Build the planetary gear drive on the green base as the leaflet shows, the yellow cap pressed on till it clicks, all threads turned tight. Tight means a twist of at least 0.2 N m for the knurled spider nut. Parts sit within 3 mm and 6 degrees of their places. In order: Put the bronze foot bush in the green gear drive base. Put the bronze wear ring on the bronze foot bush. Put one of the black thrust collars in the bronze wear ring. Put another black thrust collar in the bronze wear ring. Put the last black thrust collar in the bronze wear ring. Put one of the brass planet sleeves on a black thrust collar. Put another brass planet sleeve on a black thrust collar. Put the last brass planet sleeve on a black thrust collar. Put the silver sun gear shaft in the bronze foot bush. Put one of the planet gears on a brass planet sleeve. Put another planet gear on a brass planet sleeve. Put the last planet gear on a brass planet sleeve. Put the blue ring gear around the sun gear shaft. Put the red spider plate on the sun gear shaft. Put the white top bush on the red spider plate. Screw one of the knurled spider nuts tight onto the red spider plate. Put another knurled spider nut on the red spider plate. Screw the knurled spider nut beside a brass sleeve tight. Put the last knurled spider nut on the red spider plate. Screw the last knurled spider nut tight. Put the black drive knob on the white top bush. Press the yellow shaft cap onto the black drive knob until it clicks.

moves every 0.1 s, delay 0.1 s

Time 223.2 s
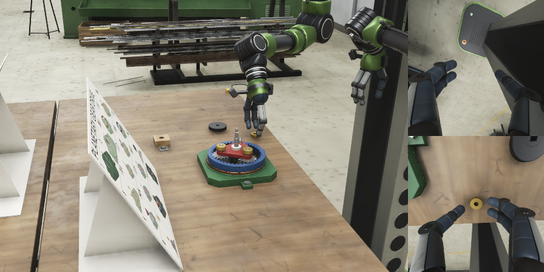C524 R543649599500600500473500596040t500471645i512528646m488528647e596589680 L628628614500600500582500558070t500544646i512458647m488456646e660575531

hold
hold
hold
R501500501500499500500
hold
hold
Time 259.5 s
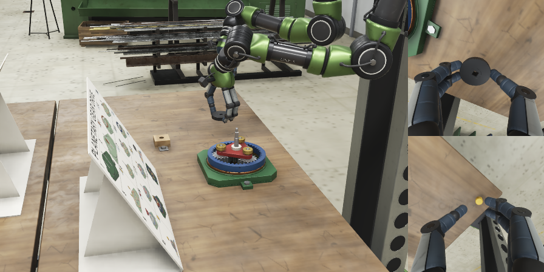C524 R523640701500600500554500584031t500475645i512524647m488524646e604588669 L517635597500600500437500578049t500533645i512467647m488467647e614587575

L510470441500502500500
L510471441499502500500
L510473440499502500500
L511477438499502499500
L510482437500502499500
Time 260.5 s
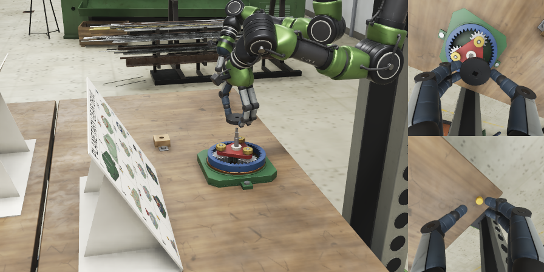C524 R523640701500600500554500584031t500475645i512524647m488524646e604588669 L526620550499600501441499581049t500533645i512467647m488467647e614587566

hold
hold
hold
R505510500 L499502500500499500500
R509520500 L498505501
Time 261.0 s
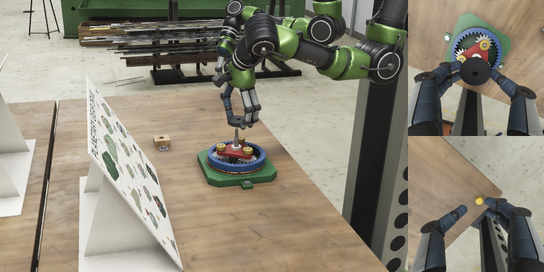C524 R523641701500600500554500584031t500475645i512524647m488524646e604588669 L526620548500600500441500581049t500533645i512467647m488467647e614587566

R509525500500501500500 L499509501500499500500
R505523500 L500512501
R502518501 L501513500
R501514500 L501513500
L501513500
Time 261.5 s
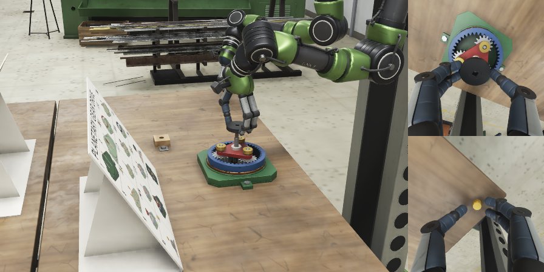C524 R525650701500600500555500584031t500475645i512524647m488524646e605588668 L526625548500600500440500580049t500533645i512467647m488467647e615587566

R501503500 L502513500
L502509500
hold
L501501500
hold
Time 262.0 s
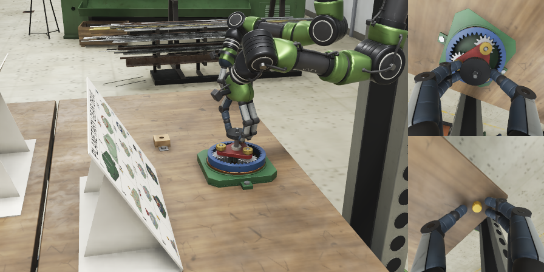C524 R525651701500600500554500584031t500475645i512524647m488524646e605588668 L526629548500600500440500580049t500533645i512467647m488467647e615587566

hold
Rt500504500i500495500m500496500 Lt500493499i500506499m500506499
Lt500501500i500501500m500501500
Rt500504500i500495500m500496500 Lt500502500i500498500m500498500
Rt500504500i500495500m500496500 Lt500502500i500497500m500497500
Rt500504500i500495500m500496500 Lt500503500i500496500m500496500
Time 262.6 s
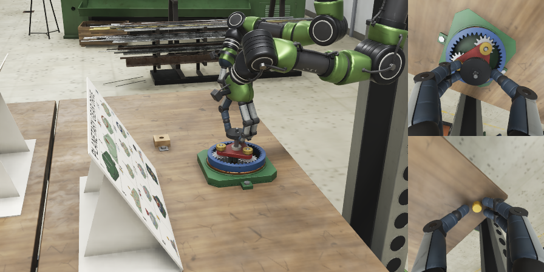C524 R525651701500600500554500584022t500480645i512518647m488519646e605588668 L526629548500600500440500580053t500536645i512465647m488465647e615587566

Rt500504500i500495500m500496500 Lt500506500i500494500m500494500
Rt500504500i500495500m500496500 Lt500505500m500496500
Rt500504500i500495500m500496500 Li500497500
Rt500504500i500495500m500496500
Rt500499500i500499499m500496500
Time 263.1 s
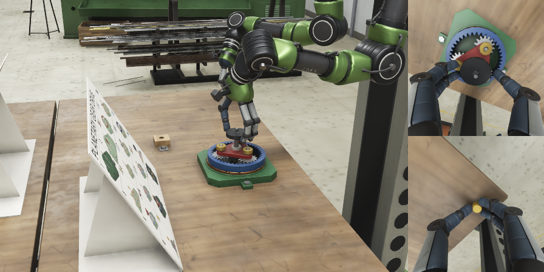C524 R525651701500600500554500584011t500485645i512512647m488514646e605588668 L526629548500600500440500580063t500541645i512460647m488461647e615587566

Ri500500499m500495500
R501500500t500504498i500496498m500498499
Rt500511496i500492497m500496498
Rm500497498
R501494499i500492498m500494498 L502493500500499500500
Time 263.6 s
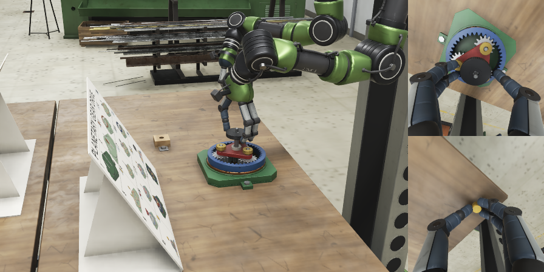C524 R525651701500600500554500584008t500487644i512511646m488513646e605588668 L526629548500600500440500580063t500541645i512460647m488461647e615587566

R501483497500499500500t500509497i500491497m500493497 L504483498
R500474485500498500500 L515477491500496500500
R500472465500495500500 L532480480500492500500
R500476447500493500500i500490496m500493497 L549488471500488500500
R501481435500491500500t500510496m500492497 L559496465500487500500
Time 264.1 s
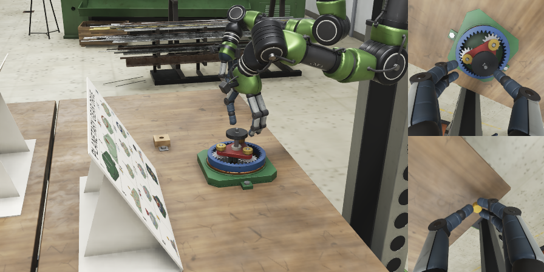C524 R525642692500600500550500586007t500487645i512511647m488512646e610587667 L534622543500600500434500575063t500541645i512460647m488461647e621588567

R500485430500490500500t500512495i500489495 L563501462500486500500
R500487429499490501500t500513494i500488495m500490496 L563504462500485499500
R499488429499490501500 L562507463500485499500
R498487429498490500500 L560511464499485499500
R498487428499490500500t500512495 L553513468499487499500
